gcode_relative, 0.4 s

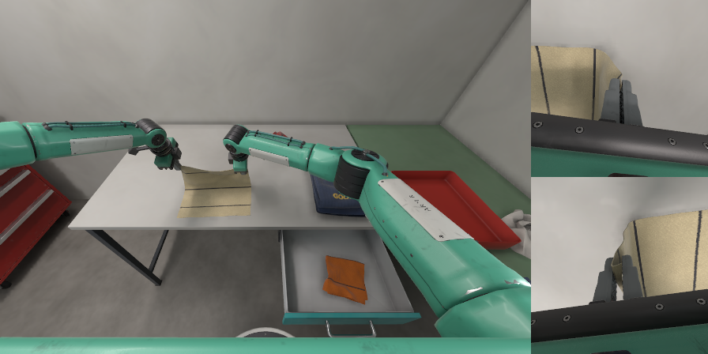R 728 94 911, 31 1 -95, -95 -1 -31, 8. L 722 357 938, 31 -1 -95, 95 1 31, 2. Base. Head 0 45. Camera 138 2 1469, 70 0 -71, 0 -100 0

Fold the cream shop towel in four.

T1 G91 G1 X-0.2 Y-4.8 Z0.2 A0.0 B0.0 C0.0 S4.6
T2 G91 G1 X0.1 Y2.5 Z-0.6 A0.0 B0.0 C0.0 S0.5
